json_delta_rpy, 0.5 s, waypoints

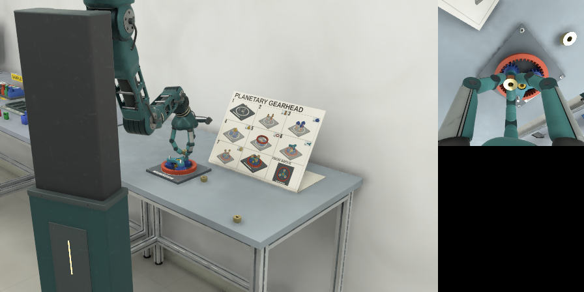R 553 15 76, 0 0 -100, -99 13 0, 21, tips 0 -19 152, 16 9 151, -16 9 152. Base. Camera -1075 -760 745, 88 34 -34, 37 -93 1

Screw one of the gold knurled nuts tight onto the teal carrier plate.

{"arm": {"position": {"x": -0.3, "y": 0.0, "z": -6.9}, "rotation": {"roll": 0.1, "pitch": -0.3, "yaw": -3.9}, "grip": 0.04, "thumb": {"thumb_x": 0.0, "thumb_y": 8.3, "thumb_z": -3.3}, "index": {"index_x": -12.7, "index_y": -7.3, "index_z": -6.9}, "middle": {"middle_x": 12.6, "middle_y": -7.2, "middle_z": -7.0}}}
